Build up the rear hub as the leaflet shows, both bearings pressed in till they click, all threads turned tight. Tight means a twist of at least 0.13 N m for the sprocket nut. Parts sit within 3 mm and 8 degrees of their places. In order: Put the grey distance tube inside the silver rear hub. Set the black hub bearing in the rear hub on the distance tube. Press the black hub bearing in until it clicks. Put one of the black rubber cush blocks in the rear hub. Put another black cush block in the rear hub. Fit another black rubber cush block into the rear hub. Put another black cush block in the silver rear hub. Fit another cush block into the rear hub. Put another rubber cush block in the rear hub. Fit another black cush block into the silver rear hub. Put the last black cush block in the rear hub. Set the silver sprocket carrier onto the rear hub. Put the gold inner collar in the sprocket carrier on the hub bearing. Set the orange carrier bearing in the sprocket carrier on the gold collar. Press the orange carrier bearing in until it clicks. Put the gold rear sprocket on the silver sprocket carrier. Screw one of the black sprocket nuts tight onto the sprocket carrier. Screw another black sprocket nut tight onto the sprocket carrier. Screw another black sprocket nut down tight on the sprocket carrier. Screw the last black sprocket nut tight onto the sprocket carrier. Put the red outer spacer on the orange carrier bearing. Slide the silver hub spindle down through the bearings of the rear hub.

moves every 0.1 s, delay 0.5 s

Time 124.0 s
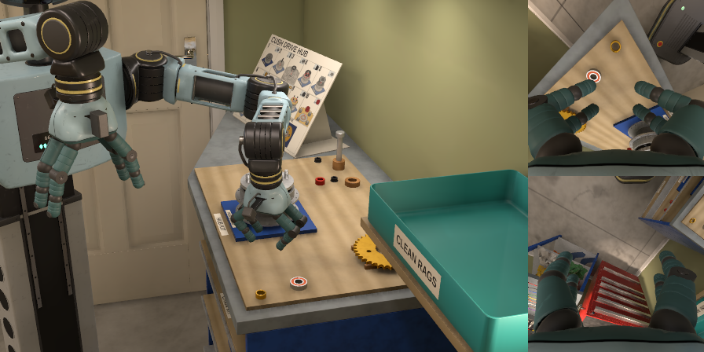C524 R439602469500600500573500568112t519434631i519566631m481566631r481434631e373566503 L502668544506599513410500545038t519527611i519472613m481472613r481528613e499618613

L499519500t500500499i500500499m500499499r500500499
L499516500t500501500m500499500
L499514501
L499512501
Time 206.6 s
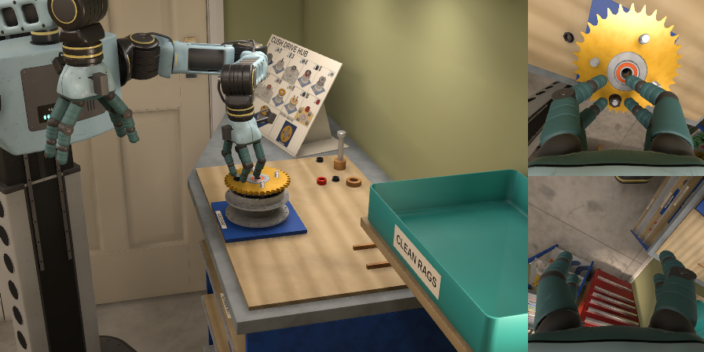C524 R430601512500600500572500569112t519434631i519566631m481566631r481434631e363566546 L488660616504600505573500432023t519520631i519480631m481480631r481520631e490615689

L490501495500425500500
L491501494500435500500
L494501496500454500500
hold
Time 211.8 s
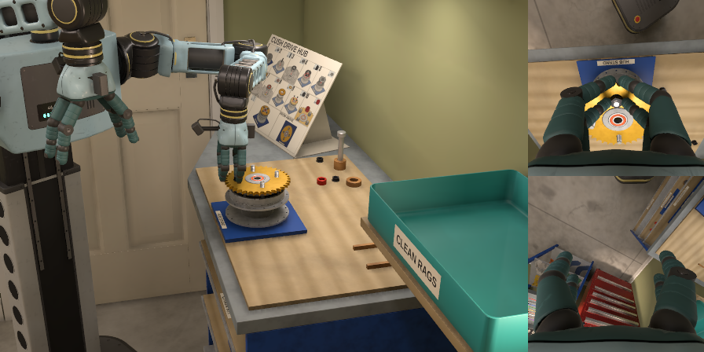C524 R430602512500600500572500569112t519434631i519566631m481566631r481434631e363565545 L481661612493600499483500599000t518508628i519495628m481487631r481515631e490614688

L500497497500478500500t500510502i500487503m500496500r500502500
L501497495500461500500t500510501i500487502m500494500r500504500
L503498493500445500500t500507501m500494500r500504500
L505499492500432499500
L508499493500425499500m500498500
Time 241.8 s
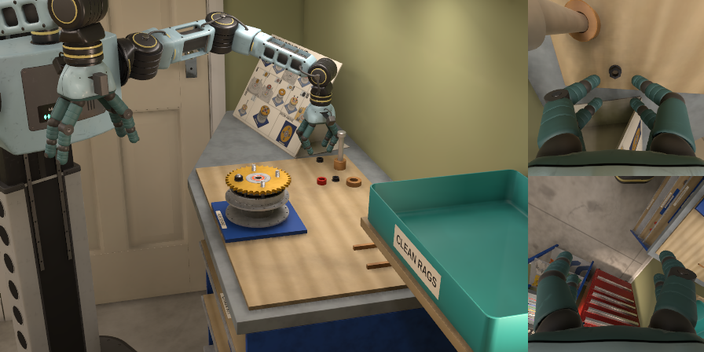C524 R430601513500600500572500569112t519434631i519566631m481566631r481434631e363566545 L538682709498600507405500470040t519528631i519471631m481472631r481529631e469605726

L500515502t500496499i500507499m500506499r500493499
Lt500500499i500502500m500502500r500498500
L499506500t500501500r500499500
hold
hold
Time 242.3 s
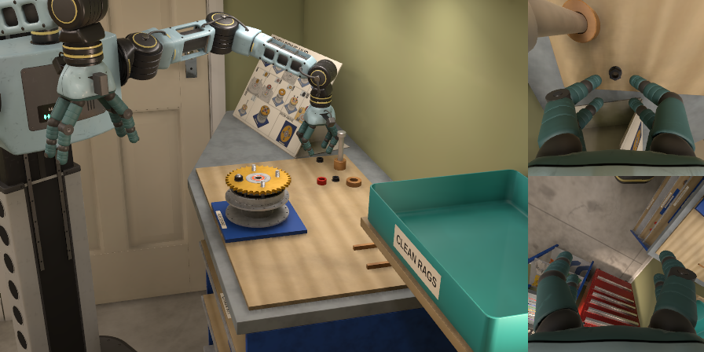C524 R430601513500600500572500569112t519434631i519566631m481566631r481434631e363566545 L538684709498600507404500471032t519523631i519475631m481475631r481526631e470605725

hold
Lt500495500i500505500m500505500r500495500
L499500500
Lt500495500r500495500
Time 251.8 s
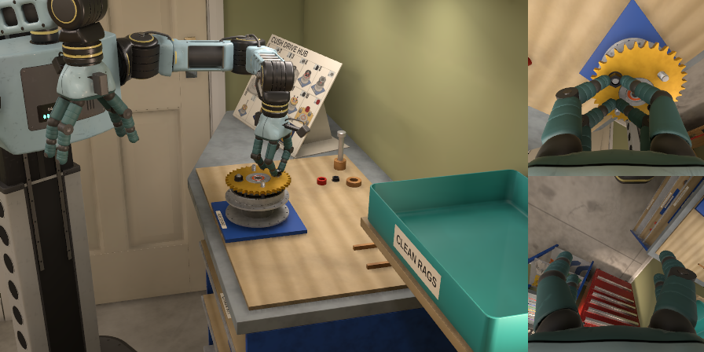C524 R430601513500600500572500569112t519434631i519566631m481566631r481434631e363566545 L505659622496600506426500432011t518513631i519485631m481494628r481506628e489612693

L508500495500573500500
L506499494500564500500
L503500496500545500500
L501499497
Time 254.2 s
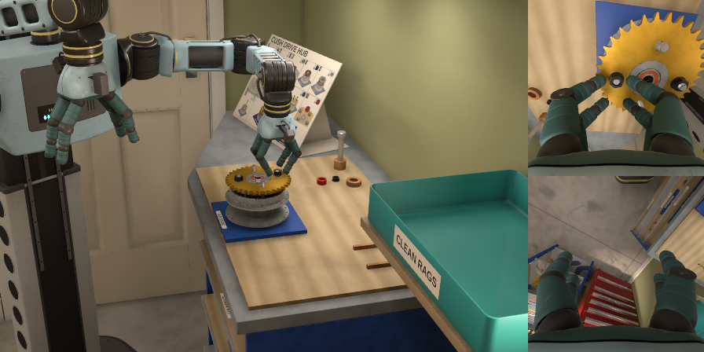C524 R430601513500600500572500569112t519434631i519566631m481566631r481434631e363566546 L505660622496600506420500440024t518520631i519479631m481481631r481519631e489612693

L501499489500421500500
L503499490500422499500
L505499491500422499500e501499496
L507499493500422500500e501498496
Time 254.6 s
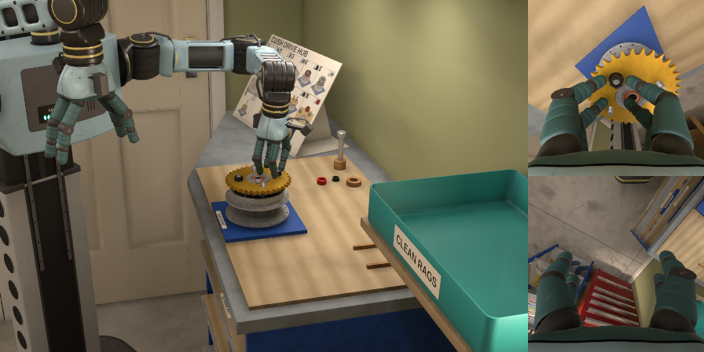C524 R430601512500600500572500569112t519434631i519566631m481566631r481434631e363566546 L504660620493600502481500402024t518520631i519480631m481480631r481520631e489612693

L509499495500421500500e501497497
L510499497500421500500
L511499499500421500500
L510499501500422499500
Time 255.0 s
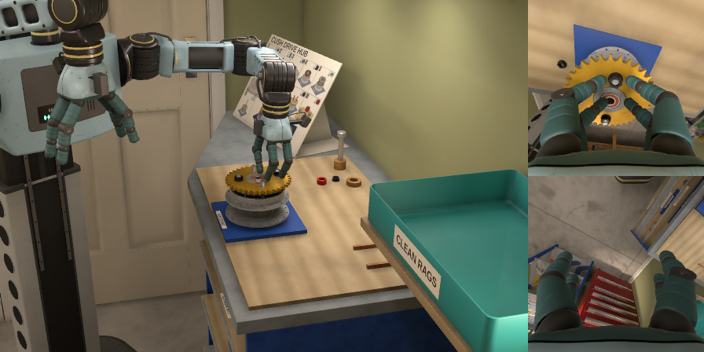C524 R430601512500600500572500569112t519434631i519566631m481566631r481434631e363566546 L505660616495600496560500420024t518520631i519480631m481480631r481520631e489613692

L510500504500422499500
L508499506500423499500
L507499508500428499500
L505499508500437500500
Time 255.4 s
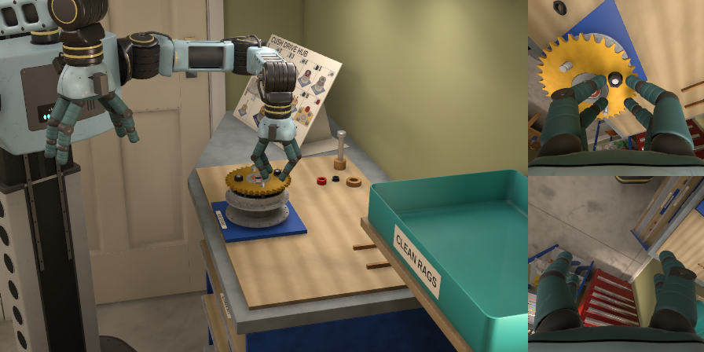C524 R430601512500600500572500569112t519434631i519566631m481566631r481434631e363566546 L508660614500600494600500503024t518520631i519480631m481480631r481520631e489612692

L502499506500456500500
hold
hold
hold
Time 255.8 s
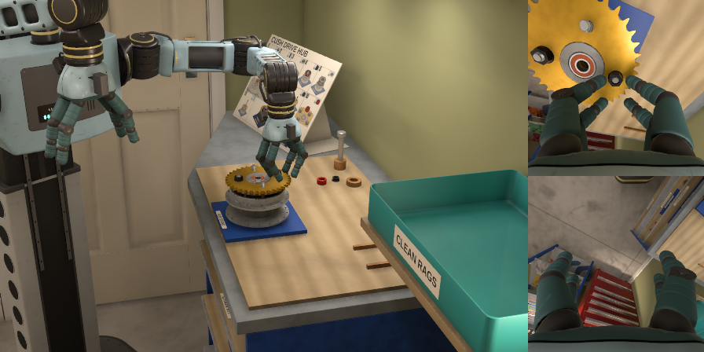C524 R430601512500600500572500569112t519434631i519566631m481566631r481434631e363566546 L511660615505600496573500568024t518520631i519480631m481480631r481520631e489613692

hold
hold
L499500500500501499500t500496500i500505500m500506500r500496500
L499500500500504499500
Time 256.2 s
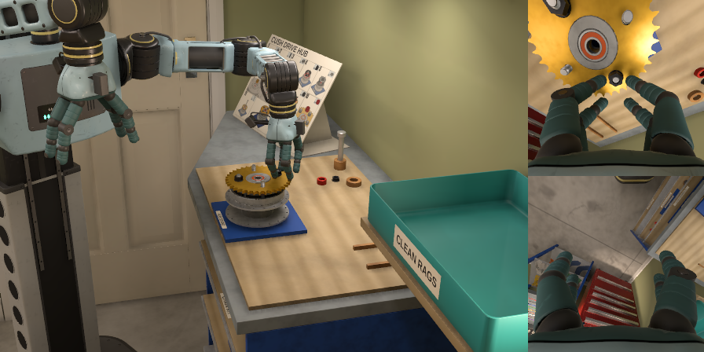C524 R430601512500600500572500569112t519434631i519566631m481566631r481434631e363566546 L512660617506600498535500594024t518520631i519480631m481480631r481520631e489613692

L498500499500513500500t500496500r500496500
L497499497500524500500t500495500i500505500m500506500r500496500
L495499495500540500500i500500501r500496500
L493499494500553500500t500498500i500499500r500496500e501497497
L491499494500564500500t500501500r500496501
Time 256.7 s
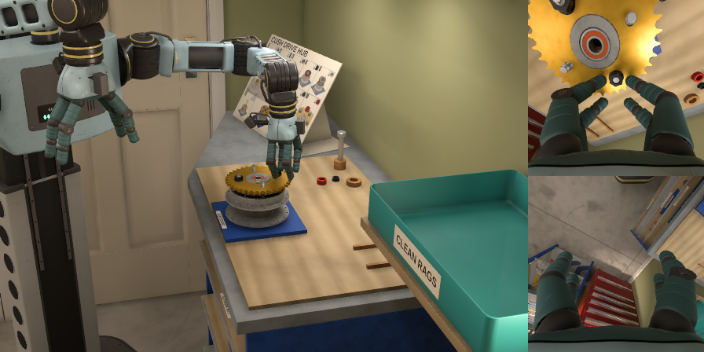C524 R430601512500600500572500569112t519434631i519566631m481566631r481434631e363566546 L512660617506600498534500594020t518518631i519482631m481482631r481518631e489613692

L490499494500571500500t500495498i500509497m500506497r500495498
L488499496500575501500t500491497i500516495m500512495r500490496
L488499498500577501500t500488495i500520492m500515492r500487493
L488499501500577500500m500512494
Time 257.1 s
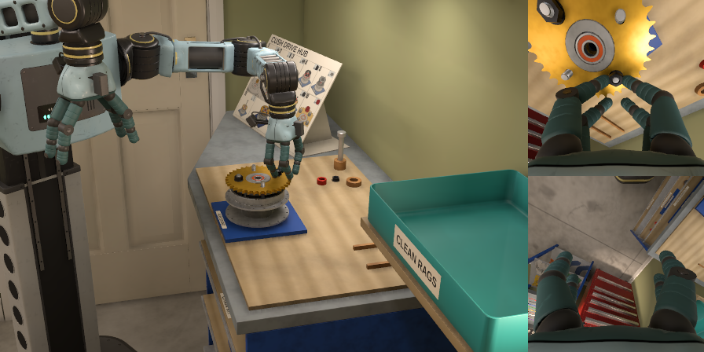C524 R430601512500600500572500569112t519434631i519566631m481566631r481434631e363566546 L512660616505600497558499581015t518515631i519484632m481489631r481514631e489613692

L488499503499577500500t500489496i500518492r500490495
L489499506499577500500
L490499507500577500500
L492500509500577500500
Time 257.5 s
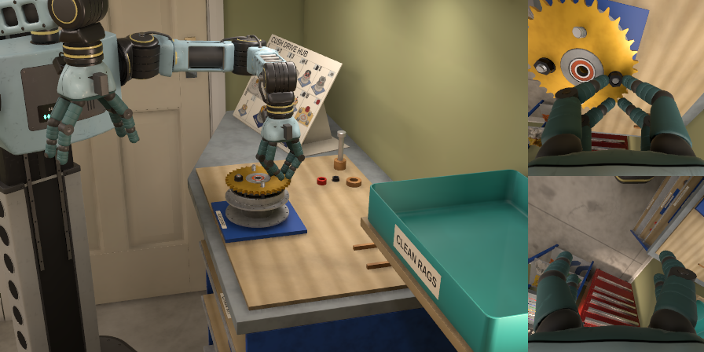C524 R430602512500600500572500569112t519434631i519566631m481566631r481434631e363566545 L509660614501600494598500520013t518514631i519485631m481495629r481508629e489612691

L493500510500577500500e500498501
L496499512500577500500e500497501
L498499512500578500500e500497501
L501499512500578500500e500499500
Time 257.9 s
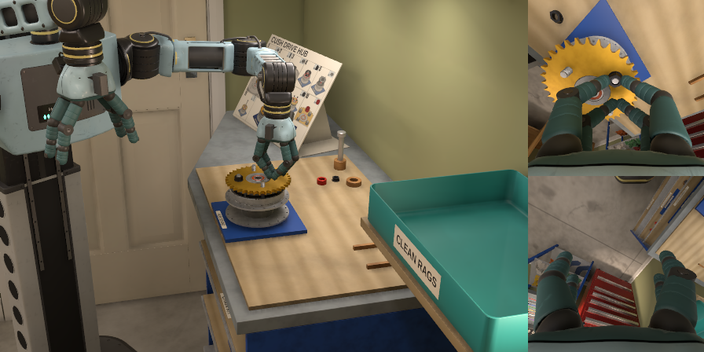C524 R430601512500600500572500569112t519434631i519566631m481566631r481434631e363566545 L505660615496600495581500441011t519513631i519485631m481496628r481507629e489613692

L503500512500577500500e500499500
L505500511501577500500e500500500
L507500509501577500500e500499500
L509499507501577500500e500500500
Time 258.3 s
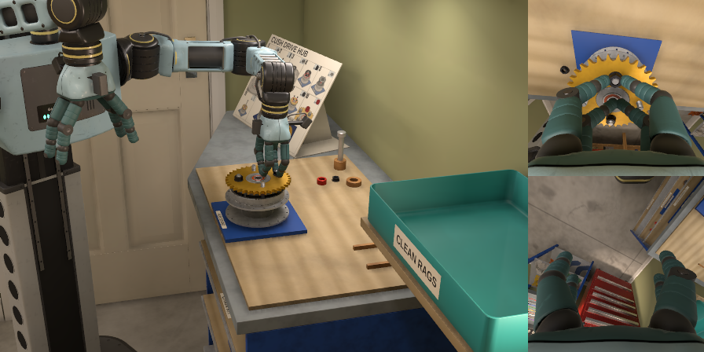C524 R430601512500600500572500569112t519434631i519566631m481566631r481434631e363566546 L503660618494600500512500401011t519513631i519485631m481496628r481507629e489612693

L510499506500577500500e500499500
L511500503500577500500e501498498
L512500501500577500500
L511500498500577500500
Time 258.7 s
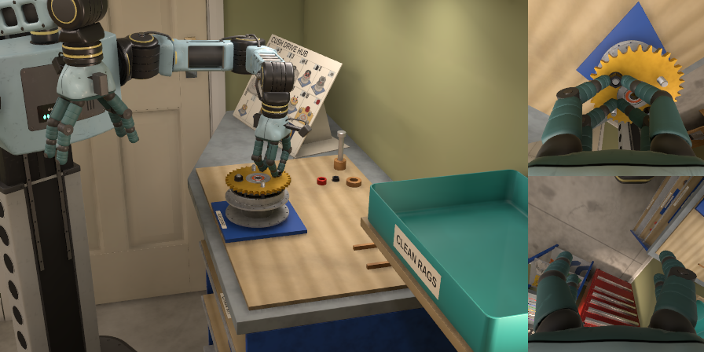C524 R430601512500600500572500569112t519434631i519566631m481566631r481434631e363566545 L504660622495600505435500424011t519513631i519486631m481496628r481507629e489612693

L511499496500576500500
L509499494500571500500
L507499494500562500500
L504500495500543499500
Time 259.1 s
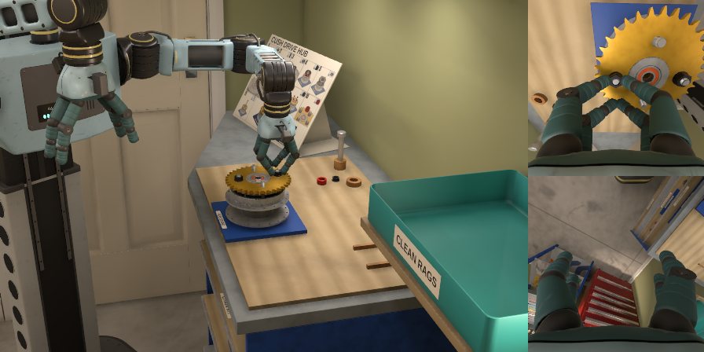C524 R430601512500600500572500569112t519434631i519566631m481566631r481434631e363566546 L508660623500600507400500496011t519514631i519486631m481496628r481507629e489611694

hold
hold
L500499500500504500500
hold
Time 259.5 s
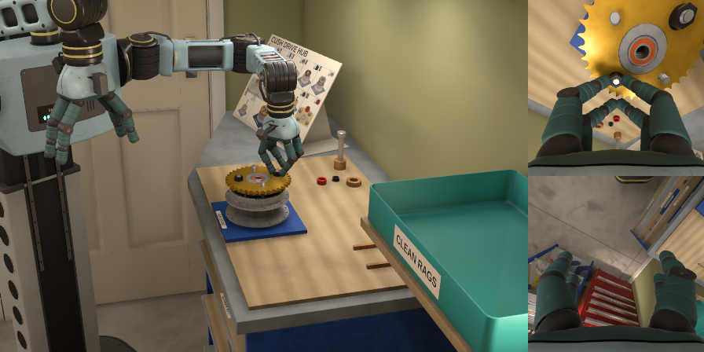C524 R430601512500600500572500569112t519434631i519566631m481566631r481434631e364567546 L511660622504600505428500569011t519514631i519486631m481496628r481507629e489612693

hold
hold
L499499501500492500500t500491497i501512496m500508497r500493497
L498499502500483500500t500497499i500504499m500503499r500498499
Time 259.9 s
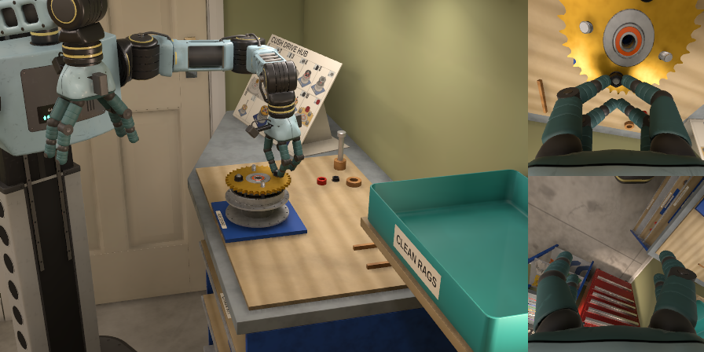C524 R430601513500600500572500569112t519434631i519566631m481566631r481434631e364567546 L512660621506600504450500587011t519514631i519486631m481496628r481507629e489612693

L496499504500467499500t500501500i500499500m500499500r500501500
L494499505500452499500t500503500i500497500m500497500r500503500
L492499506500438499500t500505500i500495500m500495500r500505500
L490499505500430500500t500506499i500494499m500489501r500508501
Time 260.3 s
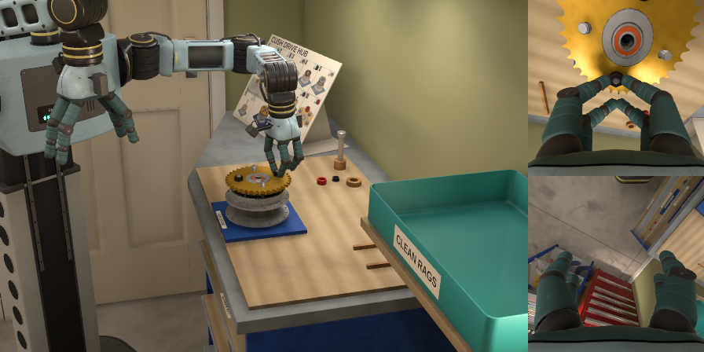C524 R430601512500600500572500569112t519434631i519566631m481566631r481434631e364567546 L512660621506600504451500587011t519514631i519486631m481496628r481507629e489612693

L488499503500425500500t500505499i500496499m500489501r500508501e500499500
L487499501500423500500t500501500i500499500m500490502r500507502e500499500
L487499499500423499500e500499500
L487499497500423499500t500498500r500503501e501500497
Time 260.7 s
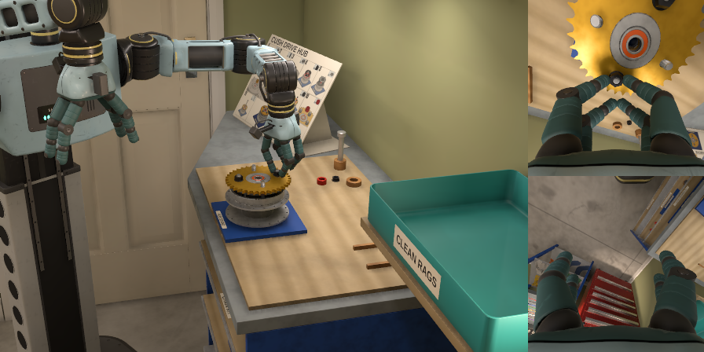C524 R430601512500600500572500569112t519434631i519566631m481566631r481434631e364567546 L511660622505600506424500565017t519517632i519484631m481494629r481510629e489612693

L489499495500423500500m500498500
L490499493500422500500
L492499491500422500500m500499500
L494500490500422500500
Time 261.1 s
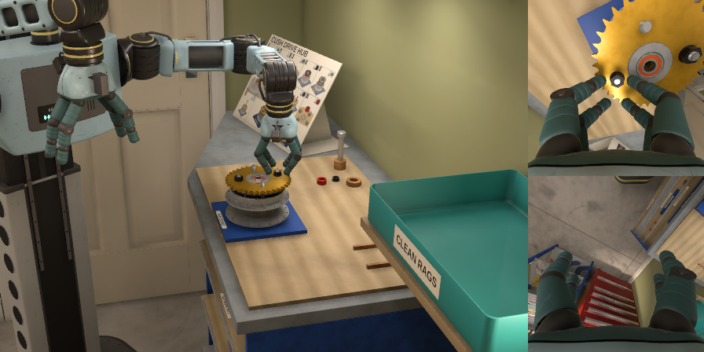C524 R430601513500600500572500569112t519434631i519566631m481566631r481434631e363566546 L508660623500600507400500491026t519522631i519479631m481483630r481518631e489612693

L496500489500422500500
L498500489500422500500
L501499489500422500500
L503499490500423499500e501498496
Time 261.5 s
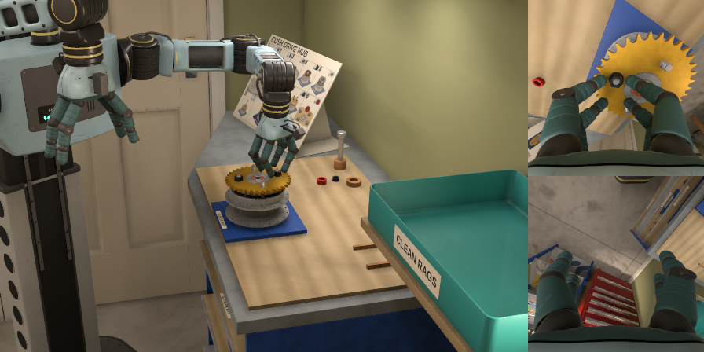C524 R430601512500600500572500569112t519434631i519566631m481566631r481434631e364567546 L505660621495600505439500421024t519520631i519480631m481480631r481520631e489612693

L505499491500423499500
L507499492500423500500
L508499494500422500500
L509499496500422500500
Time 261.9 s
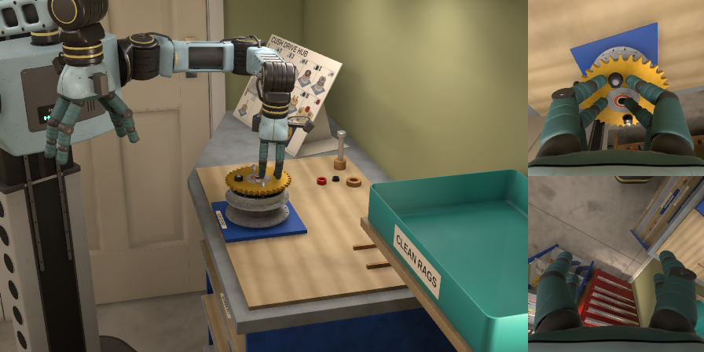C524 R430601512500600500572500569112t519434631i519566631m481566631r481434631e364567546 L504660617493600499528501404024t519520631i519480631m481480631r481520631e489613692

L510499499500422499500
L510499501500422499500
L510499504500422499500
L509500506500424500500
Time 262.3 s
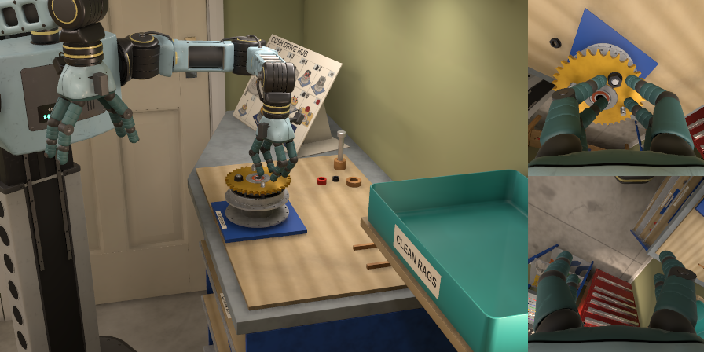C524 R430601513500600500572500569112t519434631i519566631m481566631r481434631e363566545 L506660615496600495584500446024t519520631i519480631m481480631r481520631e489612692

L507500507499429500500e500498501
L505500507499438500500
L503499505500457499500
hold
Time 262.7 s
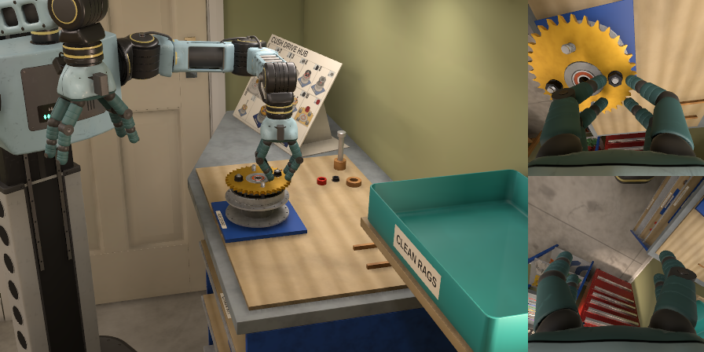C524 R430602512500600500572500569112t519434631i519566631m481566631r481434631e363566545 L509660614502600494596500527024t519520631i519480631m481480631r481520631e489613691

L499499502500489500500
L499500501500496500500
hold
hold
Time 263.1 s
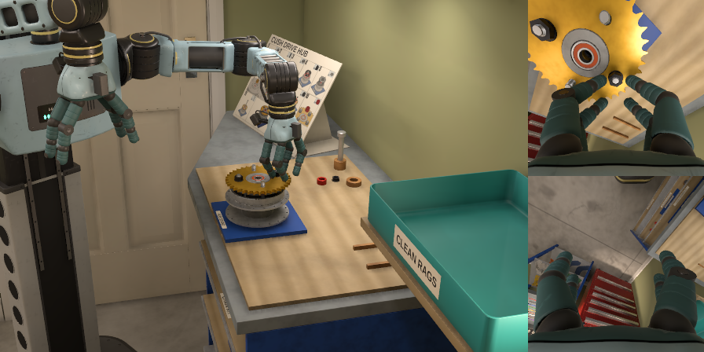C524 R430601512500600500572500569112t519434631i519566631m481566631r481434631e363566546 L512660616505600496553500585024t519520631i519480631m481480631r481520631e489612692

L498499500500502500500t500496500i500505500m500505500r500495500
L498499499500505500500
L497499498500514500500t500496500i500505500r500495500
L496499497500526500500t500496500i500505500m500505500r500495500
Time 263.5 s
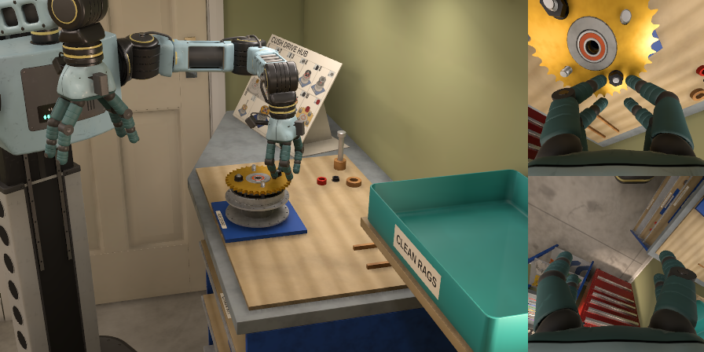C524 R430601512500600500572500569112t519434631i519566631m481566631r481434631e363566546 L512660617506600498540500592024t519520631i519480631m481480631r481520631e489612692

L495499495500542500500t500496500i500503500m500505500r500495500
L493499494500557500500t500501500i500500499r500495500
L490499495500568500500t500498499i500506498m500503499r500496499
L488500496500576500500t500493497i500513495m500508496r500492496
